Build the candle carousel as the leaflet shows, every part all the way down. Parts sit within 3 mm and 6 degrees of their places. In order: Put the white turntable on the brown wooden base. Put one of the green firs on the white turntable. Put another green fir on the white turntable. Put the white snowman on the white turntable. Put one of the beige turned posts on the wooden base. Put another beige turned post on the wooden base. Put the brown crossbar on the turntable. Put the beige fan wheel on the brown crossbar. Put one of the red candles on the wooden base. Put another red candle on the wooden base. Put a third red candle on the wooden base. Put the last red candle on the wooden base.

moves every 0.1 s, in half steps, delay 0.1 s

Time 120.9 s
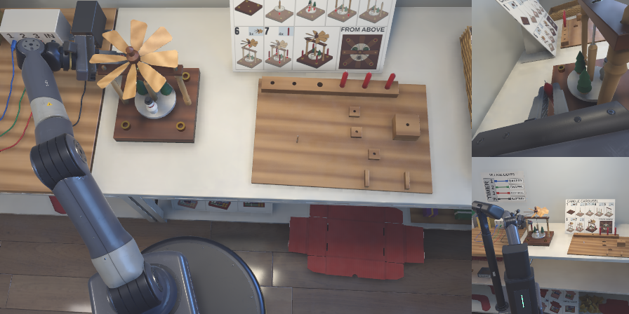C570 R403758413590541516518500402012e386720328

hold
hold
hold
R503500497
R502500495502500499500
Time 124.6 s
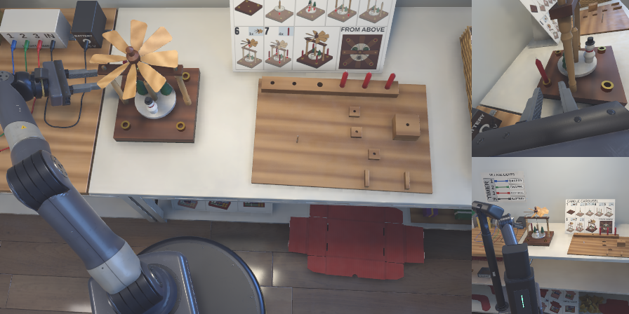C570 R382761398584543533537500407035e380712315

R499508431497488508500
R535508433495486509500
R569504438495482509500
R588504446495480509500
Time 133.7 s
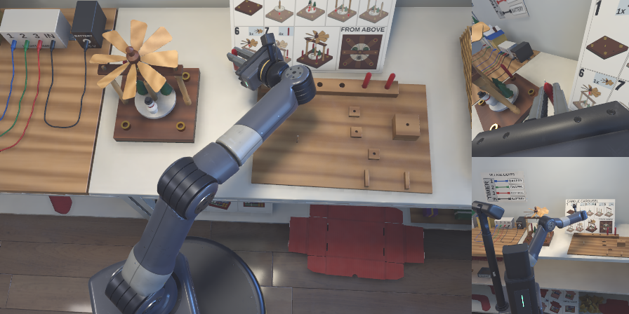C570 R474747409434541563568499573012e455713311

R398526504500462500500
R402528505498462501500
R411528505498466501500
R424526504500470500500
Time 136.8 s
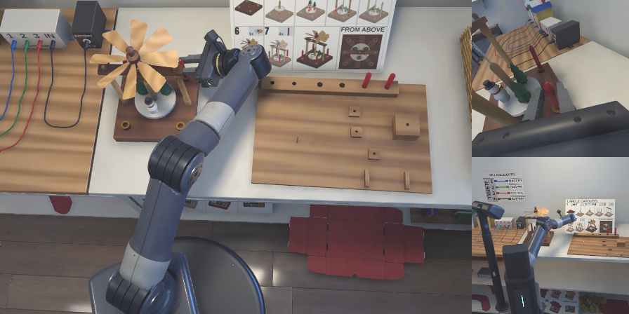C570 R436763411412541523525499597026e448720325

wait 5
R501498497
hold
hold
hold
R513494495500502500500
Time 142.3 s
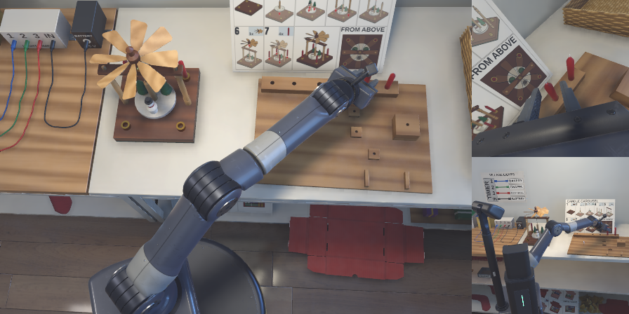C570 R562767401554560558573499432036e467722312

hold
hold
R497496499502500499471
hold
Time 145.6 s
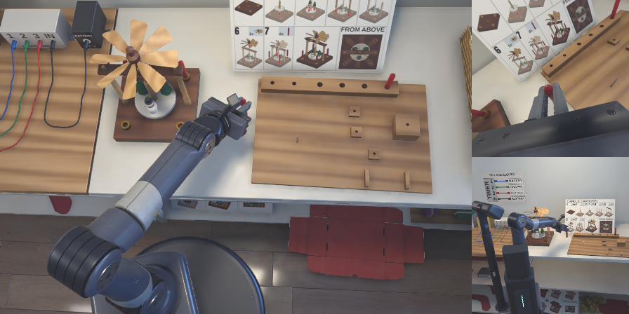C570 R479757379542560568585499448012e418690272

R392500487498490501500
R391500488499490503500
R391498488501490502500
R392498487500490500500
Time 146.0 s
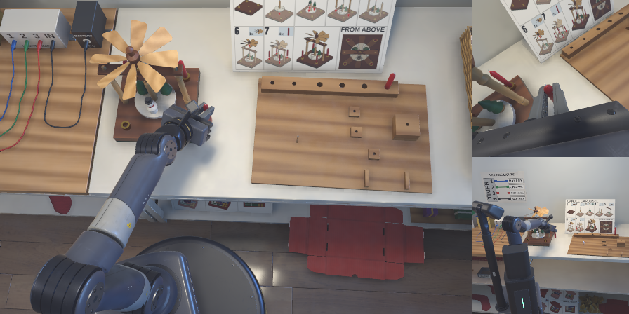C570 R456757375537560571589500454012e413690261

R393498489498490501500
R391500489498490501500
R391500489500490500500
R389498490501490502500
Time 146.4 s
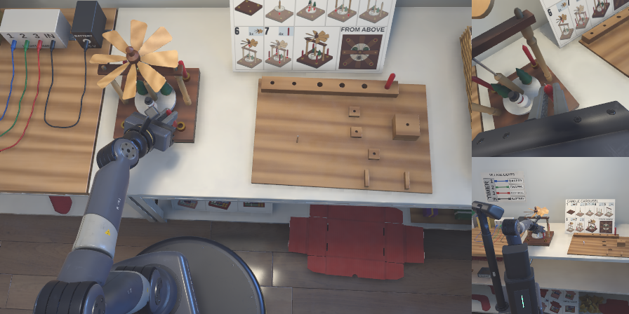C570 R433757372532560573592499460012e414690252

R392500491499490503500
R395500492498490501500
R402500498500490500500
R420502510500492500500
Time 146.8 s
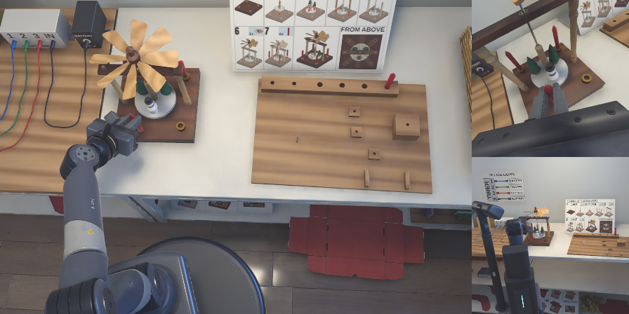C570 R410757370527560575594499467012e419691251

R447506523498494501500
R473510529
R493512529501496502500
R501508519
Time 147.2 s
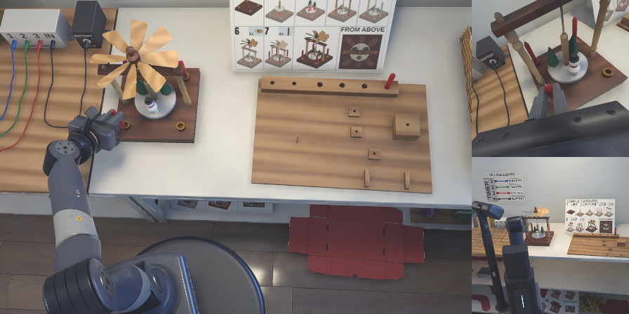C570 R400758374524561576595500470012e418690259

hold
hold
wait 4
R503500501
hold
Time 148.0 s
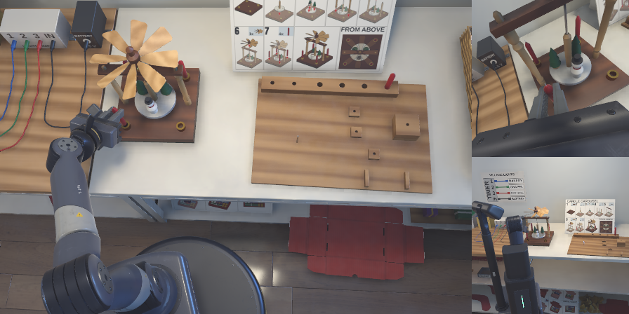C570 R400759376523560576596500471012e417690261

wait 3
R499502498
R499504498502502499500
R502508499
R502510499500500500500
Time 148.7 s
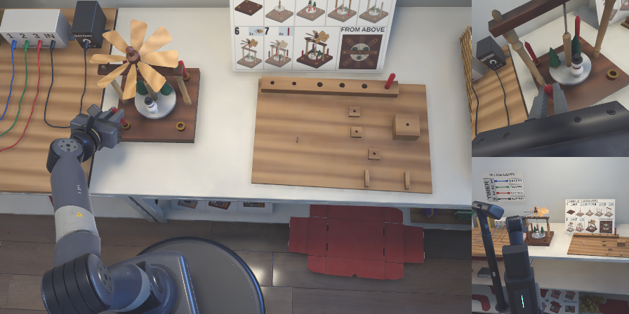C570 R400759376524560577596500470012e417690261

R502512499
R500510500
R500510500
R500510500
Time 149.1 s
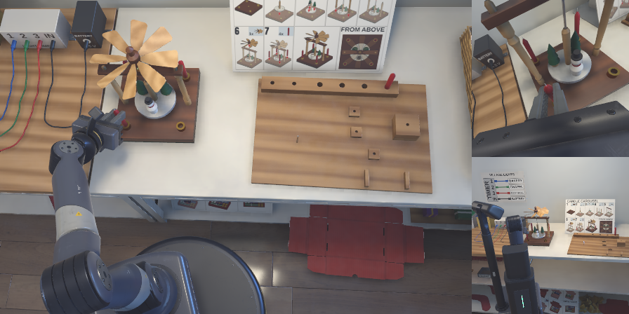C570 R400762376524560577596500470012e416690262

R502512499
R502510499
hold
hold
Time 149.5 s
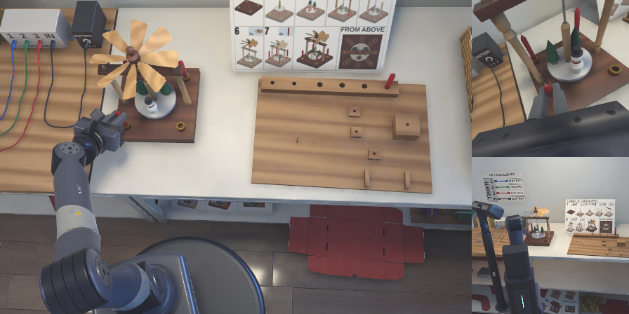C570 R400764376524560577596500470012e416689263

R500502500500500500514
hold
hold
hold
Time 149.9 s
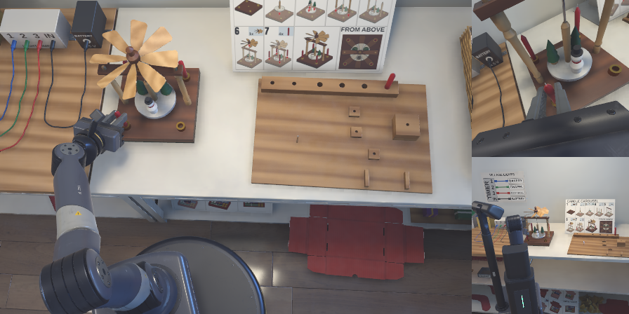C570 R400764376524559577596500471018e416690263

hold
hold
R499490487
R495482472500502500500
R492484451500506500500
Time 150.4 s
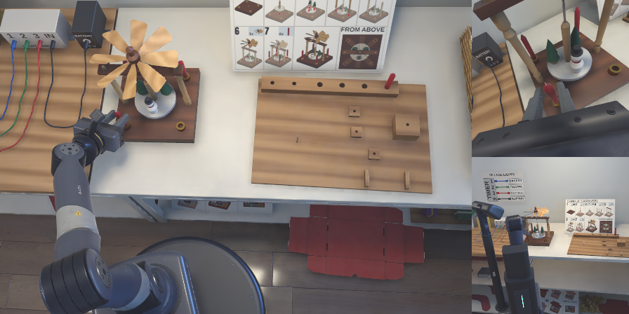C570 R400764375524560577596500470026e416690262

R494494435501512497500
R502514434501518497500
R513532444504522498510
R536538461504522498500
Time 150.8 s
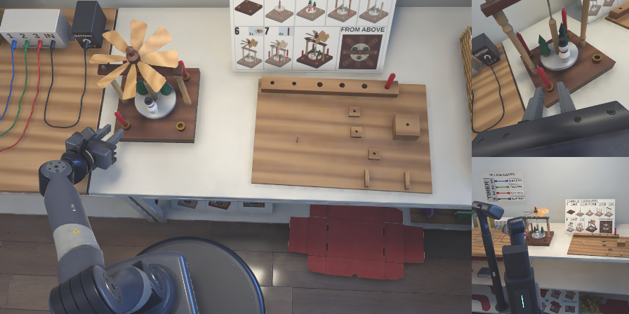C570 R399763362530559575593499463026e421690256

R559532480501520497500
R585522495501520497500
R603512507502518499500
R612504513502514499500
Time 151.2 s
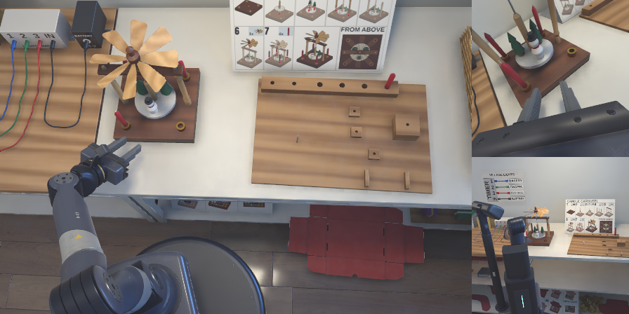C570 R411770357543557570586499449036e421690255

R612498518502512499500
R613494520502512499500
R610492523502510499500
R610490525502510499500
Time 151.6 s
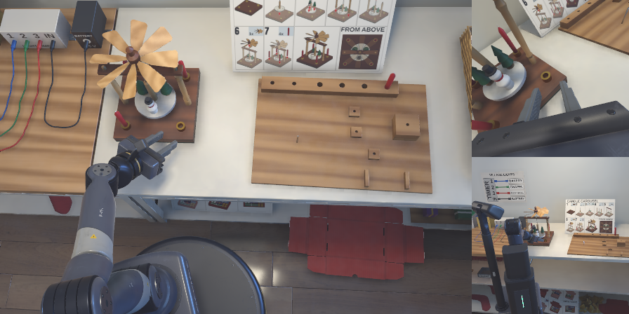C570 R434770361549556567581500441036e417690253

R609488526501510497500
R609486528501508497500
R609486528502508499500
R609486528502508499500
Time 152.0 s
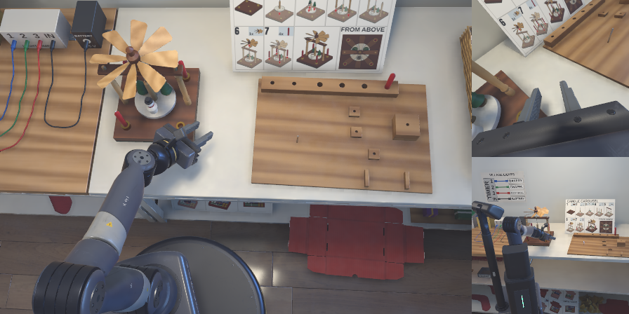C570 R458768367554555564576499435036e413690260

R609488528501508497500
R609488528501508497500
R609486528502508499500
R611486527502506499500
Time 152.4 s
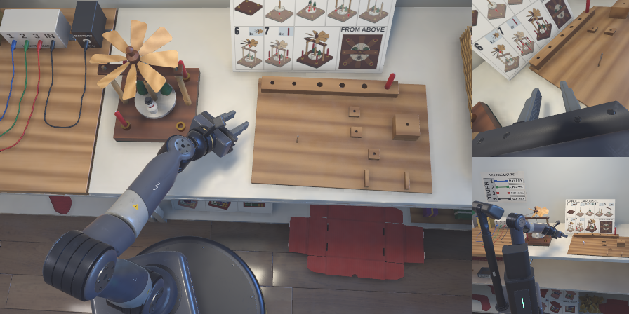C570 R481766372558554561572500431036e417690272

R609486526501506497500
R609486526501506497500
R610486525502506499500
R612488524502506499500
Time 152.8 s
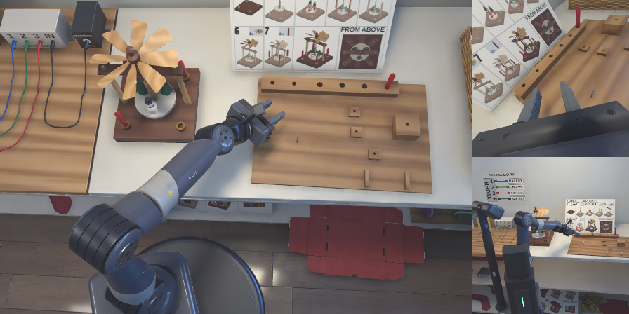C570 R505763378561554558569500428036e427692283

R610488523501506497500
R610488523
R610490523499504498500
R612492522
